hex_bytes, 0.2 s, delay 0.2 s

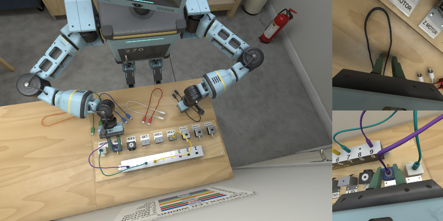R -173 916 124, 16 66 -73, -98 0 -21, 30. L 192 973 354, -1 100 0, -85 -1 -52, 24. Base. Camera 1847, 8 94 33, 100 -9 0

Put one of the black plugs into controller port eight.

800800800800800800B9B800800800800800800FFF800800800
